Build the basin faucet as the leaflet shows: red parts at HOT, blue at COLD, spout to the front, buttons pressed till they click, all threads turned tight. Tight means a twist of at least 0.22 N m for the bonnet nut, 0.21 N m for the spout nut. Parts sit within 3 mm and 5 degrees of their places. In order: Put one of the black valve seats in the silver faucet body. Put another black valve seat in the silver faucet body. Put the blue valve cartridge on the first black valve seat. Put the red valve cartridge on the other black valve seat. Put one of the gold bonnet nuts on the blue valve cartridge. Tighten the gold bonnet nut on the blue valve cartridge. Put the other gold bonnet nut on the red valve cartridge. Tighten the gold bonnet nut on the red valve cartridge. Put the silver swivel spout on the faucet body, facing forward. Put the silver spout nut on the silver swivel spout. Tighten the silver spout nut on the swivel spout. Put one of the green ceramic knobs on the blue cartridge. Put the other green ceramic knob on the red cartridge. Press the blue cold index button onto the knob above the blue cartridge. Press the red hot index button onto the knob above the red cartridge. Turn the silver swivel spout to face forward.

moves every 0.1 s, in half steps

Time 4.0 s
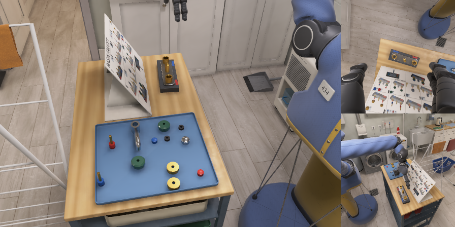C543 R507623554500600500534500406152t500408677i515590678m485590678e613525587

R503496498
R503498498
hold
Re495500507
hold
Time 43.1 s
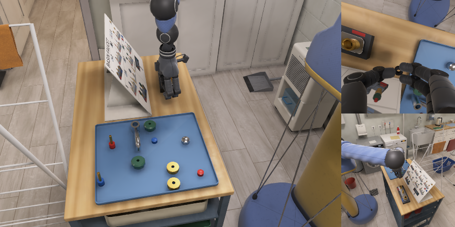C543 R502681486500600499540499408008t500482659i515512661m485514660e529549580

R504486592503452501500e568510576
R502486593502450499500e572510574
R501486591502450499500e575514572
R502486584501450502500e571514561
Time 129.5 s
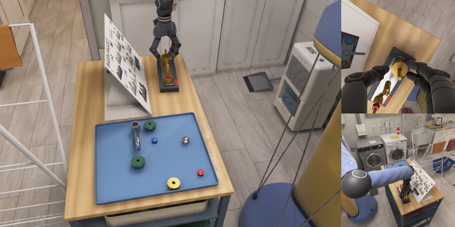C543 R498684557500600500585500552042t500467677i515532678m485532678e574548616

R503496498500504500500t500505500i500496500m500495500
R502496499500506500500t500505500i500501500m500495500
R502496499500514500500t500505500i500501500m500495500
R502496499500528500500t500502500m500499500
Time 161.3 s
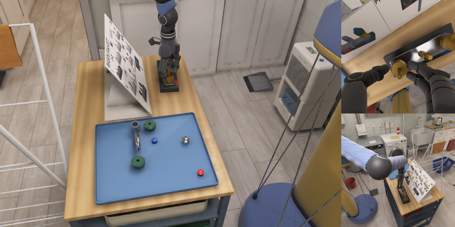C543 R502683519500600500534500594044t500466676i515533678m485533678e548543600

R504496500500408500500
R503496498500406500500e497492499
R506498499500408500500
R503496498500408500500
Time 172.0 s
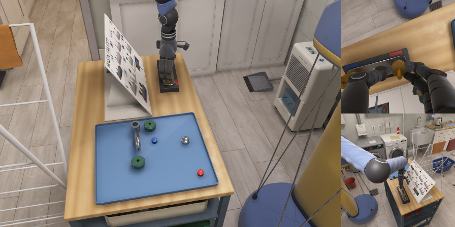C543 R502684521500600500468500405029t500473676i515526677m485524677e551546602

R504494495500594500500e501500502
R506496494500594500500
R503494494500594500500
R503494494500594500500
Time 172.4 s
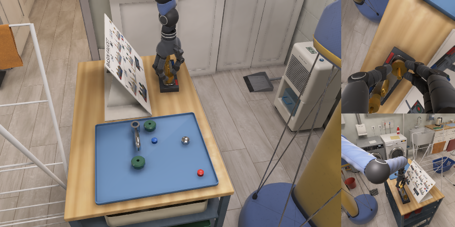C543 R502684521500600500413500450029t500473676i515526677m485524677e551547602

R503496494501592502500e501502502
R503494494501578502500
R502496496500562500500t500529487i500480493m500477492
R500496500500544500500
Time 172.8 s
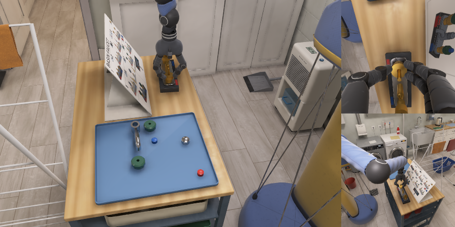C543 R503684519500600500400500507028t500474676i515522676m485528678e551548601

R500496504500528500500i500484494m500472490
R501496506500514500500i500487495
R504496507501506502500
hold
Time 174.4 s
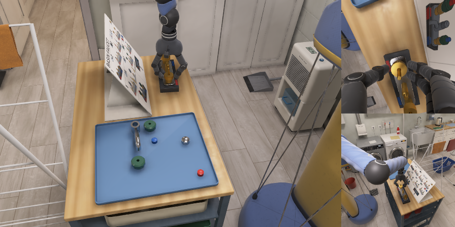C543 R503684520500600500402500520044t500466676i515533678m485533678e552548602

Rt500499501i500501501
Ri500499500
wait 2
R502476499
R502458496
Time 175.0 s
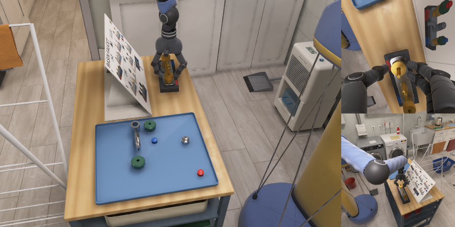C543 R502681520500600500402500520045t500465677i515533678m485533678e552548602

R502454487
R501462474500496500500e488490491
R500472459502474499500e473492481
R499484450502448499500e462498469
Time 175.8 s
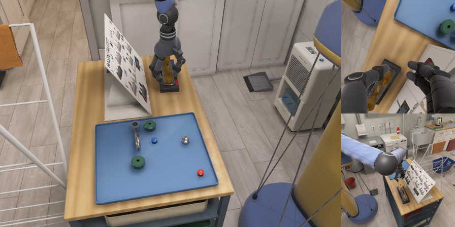C543 R502674501500600501421501438045t500465677i515533678m485533678e540545592

R501498444502398499500e458500457
R501498444502398499500e460500458
R501500444502396499500e460496458
R501498444501396497500
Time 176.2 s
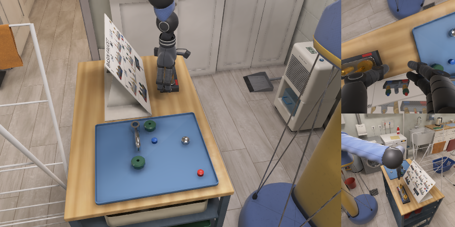C543 R501674489499600502489502401045t500465677i515533678m485533678e530544582

R501496444502396496500
R501496444503400498500e462496453
R500500443502398499500
R500500443502396496500e463492450
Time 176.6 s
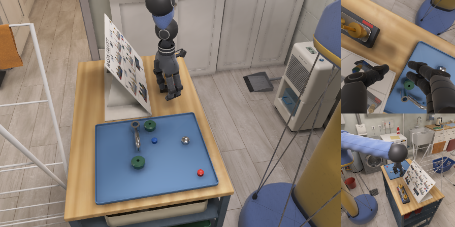C543 R500674477499600504562503422045t500465677i515533678m485533678e521543571

R501500444502398496500e464492444
R499496445502396496500
R499496445502398496500e469490449
R501498444502398496500e469488444
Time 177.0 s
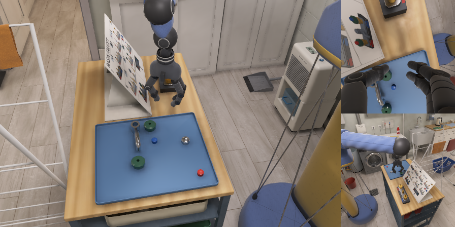C543 R500674465499600505599501489045t500465677i515533678m485533678e513541558

R499500445502398495500e469490442
R496500447503398494500e472492442
R491498448502400495500e475492443
R486498451502402495500e477488444
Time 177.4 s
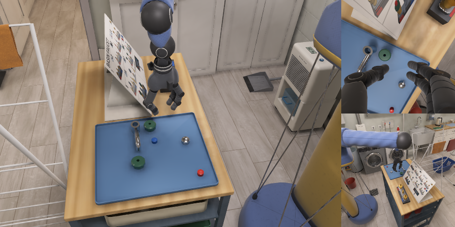C543 R498675454500600506579496562045t500465677i515533678m485533678e506538544

R478502457502404496500e480488449
R473500460502404495500e483486454
R467500470502410495500e487486461
R463502479502410495500e490488466
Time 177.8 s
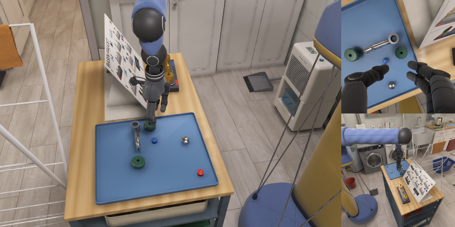C543 R492676447499600507526493596045t500465677i515533678m485533678e502535532

R460500486502412495500e492486470
R458500494502414495500e493480472
R458500499502414495500e494482473
R458500503502414495500
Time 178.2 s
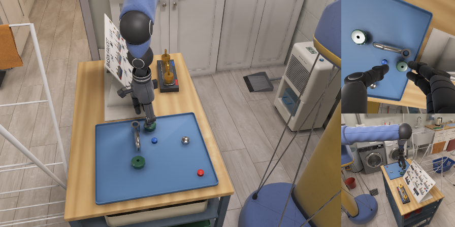C543 R481676445499600508460492591045t500465677i515533678m485533678e500530525

R460502506503416494500
R463498507502424496500e499498494
R469498506502438496500e499516503
R482498505501462497500e500516504
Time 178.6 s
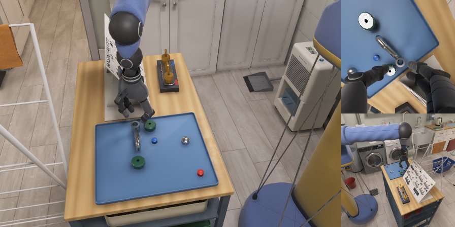C543 R472677447499600509415494552045t500465677i515533678m485533678e500529524

R494498501500484500500e499508498
hold
hold
hold
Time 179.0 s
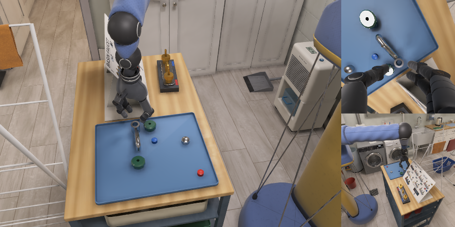C543 R472677447498600509413494549045t500465677i515533678m485533678e500529524

hold
R503500501
R503520501
R503542501
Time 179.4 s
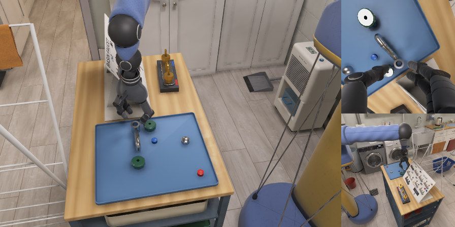C543 R472681447498600509413494549045t500465677i515533678m485533678e500531523

R503556501500498500500
R500554504
R502540503
R503522501
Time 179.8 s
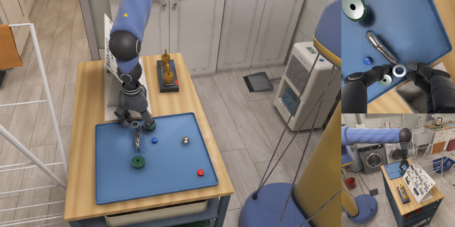C543 R472692448498600509413494548045t500465677i515533678m485533678e499538521

hold
hold
hold
R502498499
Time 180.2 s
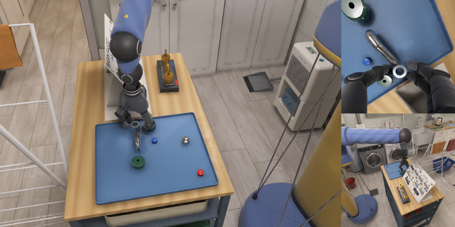C543 R472692448498600509413494548045t500465677i515533678m485533678e499539521

hold
hold
R500496500t500505499i500496500m500497500
R498496501502500499500t500506499m500496500
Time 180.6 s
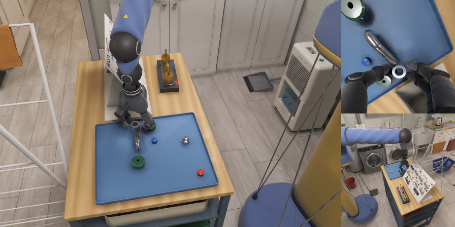C543 R471692448498600509413494548041t500467677i515532678m485532678e499539521

Rt500506500i500495500m500496500
R502496499500500500500t500504500i500496500m500496500
Rt500504500i500496500m500496500
Rt500505500i500496500m500496500
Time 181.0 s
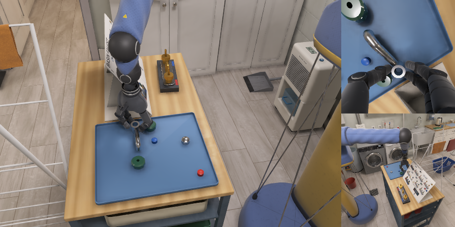C543 R471692449499600509413494548031t500473676i515527678m485527678e499539521

Ri500496500m500496500
Rt500499500i500496500m500496500
Ri500496500m500496500
Ri500496500m500496500
Ri500495500m500496500
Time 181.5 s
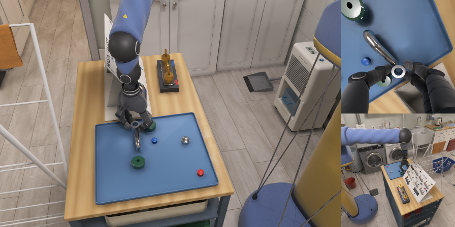C543 R471692449499600509413494548027t500472677i515522678m485522678e499539521

Rt500504499i500498499m500498499
Rt500513496i500492497m500492497
Rt500522492i500485494m500486494
Rt500523490i500482493m500483493
R502488499t500523491i500482493m500482494
R502478499
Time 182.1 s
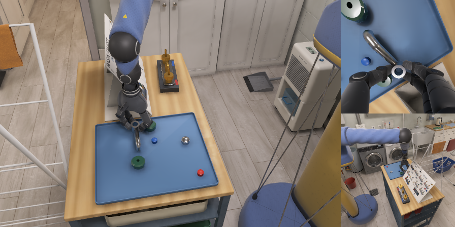C543 R471692448499600509413494548022t500476676i515520677m485521677e499539521

R502464496t500522491
R504452495m500483494
R506436494
R512420493500504500500
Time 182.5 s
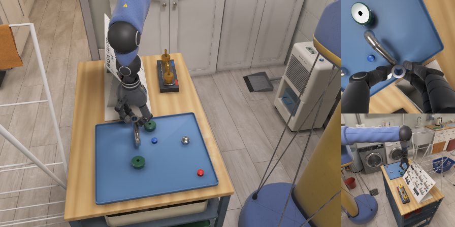C543 R471682448498600509413494548022t500476676i515520677m485520677e499533523

R528412496498526501500
R546416499498550504500
R559434506498568505500
R564448508498578505500
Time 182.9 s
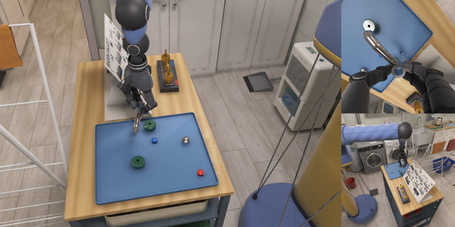C543 R480665448498600508434492575022t500476676i515520677m485520677e502526532

R564458516498582504500
R563464534498586504500
R559466552497590506500
R546470568497594506500
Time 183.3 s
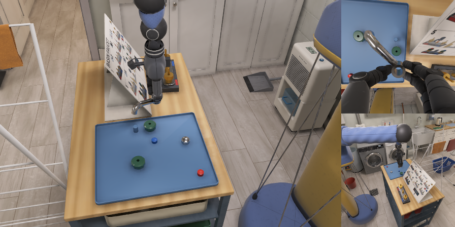C543 R493658455498600507493493599022t500476676i515520677m485520677e507527545

R534472584496600505500e550506600
R522478591498600504500e554508600
R513480592498602505500e558510598
R506482593498602505500e563512595
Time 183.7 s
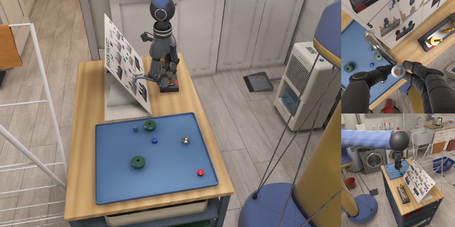C543 R498653475499600505565496576022t500476676i515520677m485520677e519528567

R506484593498600505500e567510595
R507484595498602505500e574514594
R506482593498602504500e576512586
R507484595499600503500e577516580
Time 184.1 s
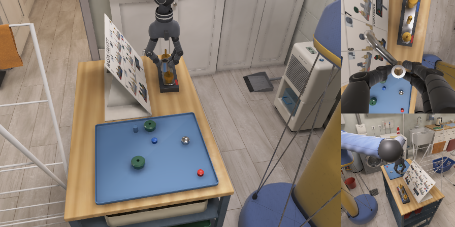C543 R499650496500600503600500509022t500476676i515520677m485520677e535531588

R505482594500600504500e577516576
R507484595500602504500e581518571
R506486593499602503500e581516567
R506492596499602503500
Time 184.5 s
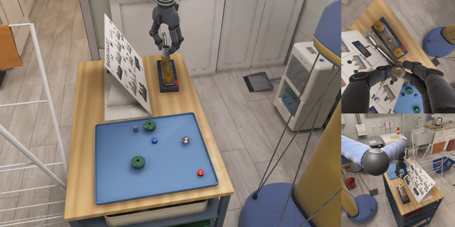C543 R500648517500600502577501436022t500476676i515520677m485520677e553535604

R504500592499600503500
R506524584501600502500
R505542570501600502500
R504558544498602501500
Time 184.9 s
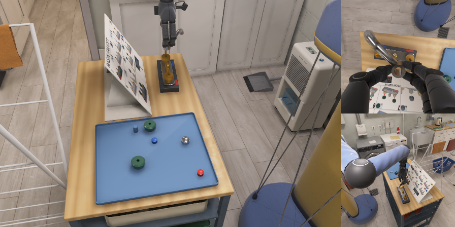C543 R500653536500600501511501401022t500476676i515520677m485520677e568538613

R504560519498596501500
R503546505501574502500
R504528500501550502500
R503516498500526500500
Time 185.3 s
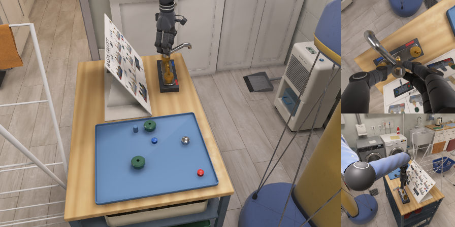C543 R500664539500600500455500411022t500476676i515520677m485520677e568541613

R504512500
R503510498
R503508498
R503504498
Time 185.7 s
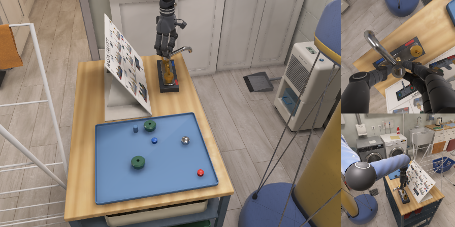C543 R501668539500600500452500413022t500476676i515520677m485520677e567541613

hold
hold
R503496498
hold
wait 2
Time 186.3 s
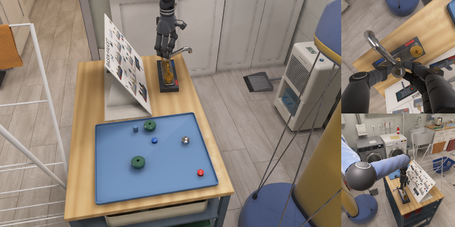C543 R501668539500600500452500412022t500476676i515520677m485520677e567541613

R506502499500502500500
R509508500500506500500
R507510501
R504508500
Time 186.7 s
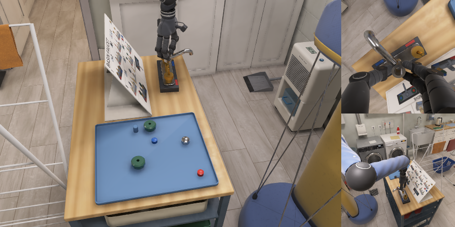C543 R502671539500600500449500414022t500476676i515520677m485520677e567542613

R503508498
R502512499
R502518499
R502526499
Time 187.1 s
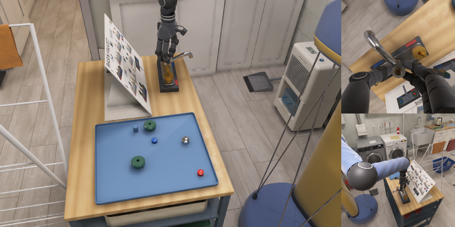C543 R501675539500600500450500414022t500476676i515520677m485520677e566542612

R502528499
R501528497
R502530499
R502528499
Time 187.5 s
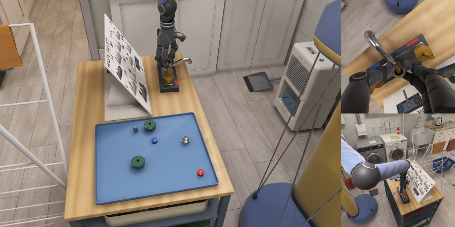C543 R501683539500600500449500414021t500476676i515520677m485520677e563544610

R503516498
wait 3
Rt500511496i500491497m500491497
Rt500501500i500499500m500499500
Rt500499500i500501500m500501500
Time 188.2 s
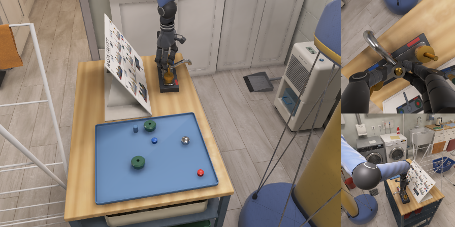C543 R501684539500600500449500414024t500474676i515521678m485521677e562545610

Rt500498500i500503500m500503500
Rt500497500i500504500m500504500
Rt500494500i500508500m500507500
Rm500508500
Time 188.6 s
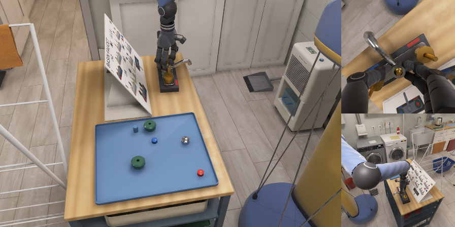C543 R501684539500600500450500414034t500470676i515526678m485527678e562545610

Rt500497500m500505500
Ri500503500
hold
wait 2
R503478498
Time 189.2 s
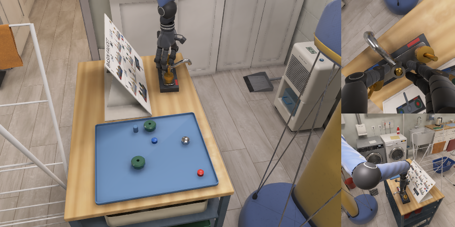C543 R501684539500600500450500414040t500468676i515531678m485530678e562545610

R503456498
R504432495
R505416488
R508414466
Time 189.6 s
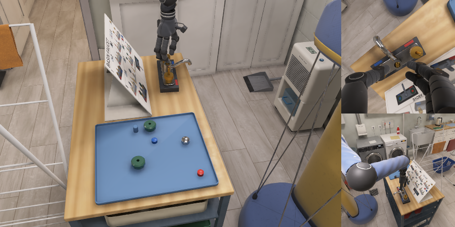C543 R501669537499600499449499414040t500468676i515531678m485530678e567542612

R511428443502498499500
R512456420502494499500e454488475
R516486406501494497500
R517506401499494498500
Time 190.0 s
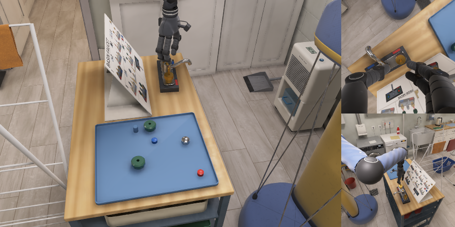C543 R504662520500600500452500412040t500468676i515531678m485530678e558540607

R520518401500494500500
R521522403500494500500e428504446
R522522405500494500500e430506441
R519520404500494500500e432516437
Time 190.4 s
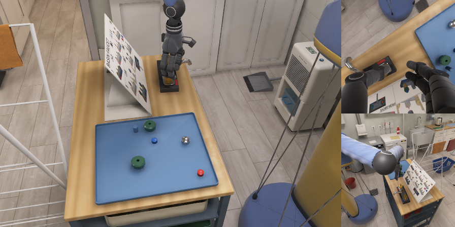C543 R508667499500600501457501410040t500468676i515531678m485530678e541542594

R521522403497494499500e437514437
R520524406497494499500
R519520404498494501500
R520522406498494501500
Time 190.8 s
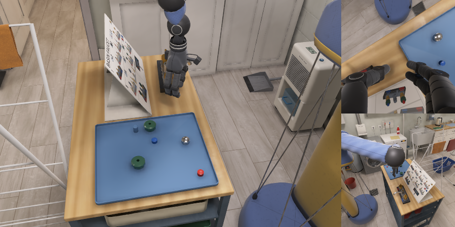C543 R511673477500600500461500408040t500468676i515531678m485530678e526546577

R520524406500494500500e443522420
R519522404500494500500e445520414
R518522402498494501500e451522413
R521522403498494501500
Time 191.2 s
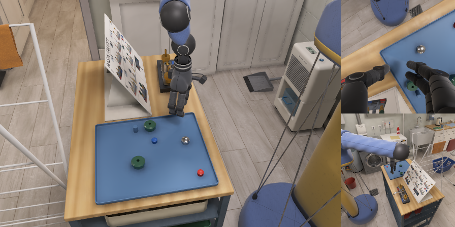C543 R515679456500600500465500406040t500468676i515531678m485530678e513550557

R520522406500494500500
R517520417500494500500
R516516427498494501500e476520433
R512510447e484510456
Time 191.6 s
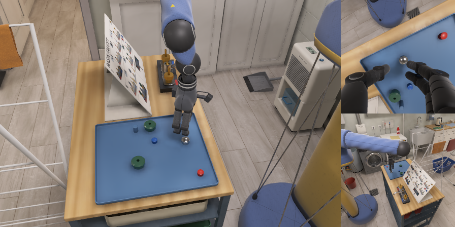C543 R518683439500600500469500405040t500468676i515531678m485530678e505556538

R510506465498498501500
hold
R504498495
hold
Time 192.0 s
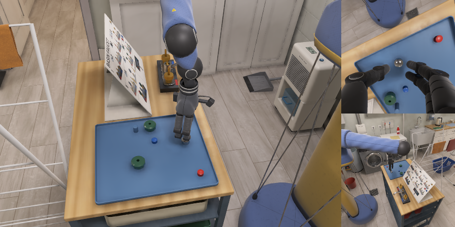C543 R519684436500600500470500405040t500468676i515531678m485530678e503557533

hold
hold
R502516499
R503536501
R504544502
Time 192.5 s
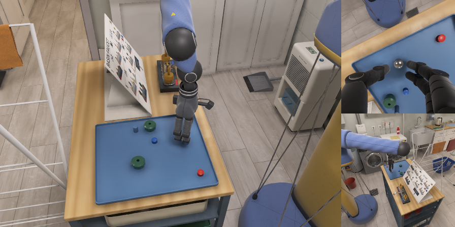C543 R519687436500600500469500405040t500468676i515531678m485530678e504560533

R503540501
R502530499
R504520500
R503508498
